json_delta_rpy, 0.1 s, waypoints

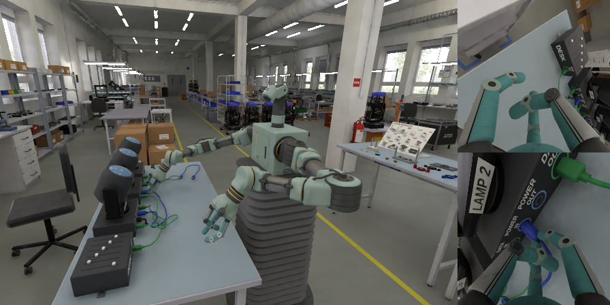R 685 -276 896, 63 0 -77, -77 0 -63, 24, tips 0 29 102, 9 11 148, -12 13 148. L 472 382 1020, 65 0 -76, 76 0 65, 36, tips 0 -28 102, 22 -12 147, -21 -13 147. Base. Camera 588 1050 1505, -27 -92 -29, -96 28 1

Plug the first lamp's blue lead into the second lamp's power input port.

{"right": {"position": {"x": 10.6, "y": 1.0, "z": 4.0}, "rotation": {"roll": -0.2, "pitch": -1.0, "yaw": 0.0}, "grip": 0.07, "thumb": {"thumb_x": 0.0, "thumb_y": -0.2, "thumb_z": -0.8}, "index": {"index_x": -17.6, "index_y": -14.5, "index_z": -10.9}, "middle": {"middle_x": 18.5, "middle_y": -14.6, "middle_z": -9.9}}, "left": {"position": {"x": 1.2, "y": -0.3, "z": -0.6}, "rotation": {"roll": 0.2, "pitch": 0.1, "yaw": 0.0}, "grip": 0.26, "thumb": {"thumb_x": 0.0, "thumb_y": -0.1, "thumb_z": -1.2}, "index": {"index_x": 0.3, "index_y": -1.3, "index_z": -0.2}, "middle": {"middle_x": -0.2, "middle_y": -0.8, "middle_z": 0.2}}, "base": {"forward": 0.2, "left": 0.6, "turn_left": 0.0}}
